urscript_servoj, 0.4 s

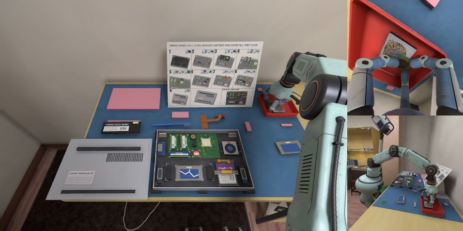R joints 23 54 53 4 60 -115, 607 -271 19, 7 -3 -100, 0 100 -3, 25, tips 0 -23 132, 17 10 132, -17 10 132. Torso joints 230. Base. Head 0 52. Camera 50 210 648, 62 0 -79, 0 -100 0
servoj([0.4050, 0.9419, 0.9277, 0.0723, 1.0402, -2.0049])
rq_move(209)
set_thumb([0.000, -0.023, 0.132])
set_index([0.017, 0.010, 0.132])
set_middle([-0.017, 0.010, 0.132])
set_torso([0.230])
set_base([0.000, 0.000, 0.0000])
set_head([-0.0007, 0.9076])

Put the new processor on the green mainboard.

servoj([0.4072, 0.9218, 0.9466, 0.0725, 1.0411, -2.0028])
rq_move(205)
set_thumb([0.000, -0.022, 0.132])
set_index([0.019, 0.011, 0.132])
set_middle([-0.019, 0.011, 0.132])
set_base([0.000, 0.000, -0.0001])
